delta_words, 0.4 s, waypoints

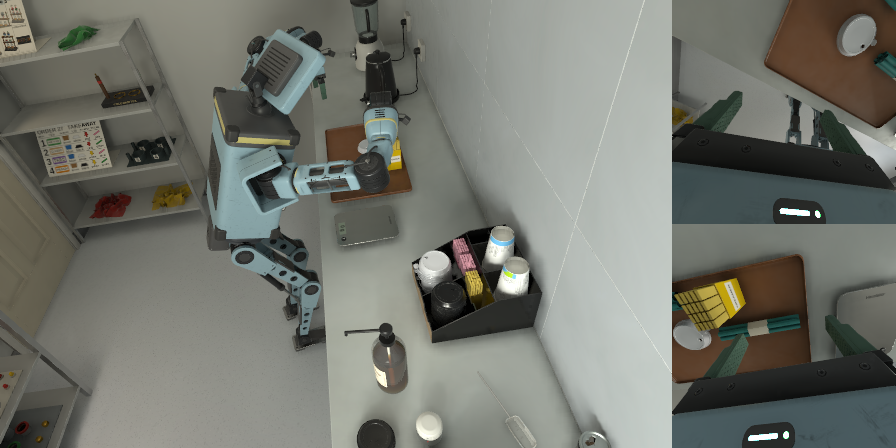R 35 1001 1390, -1 100 -1, 11 -1 -99, 109. L -207 918 1775, 0 100 -1, 33 -1 -94, 110. Base. Camera 1165, -10 69 72, 99 15 0

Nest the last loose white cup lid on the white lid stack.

R left 41 down 33 away 132 cw 11 L right 0 B500500500
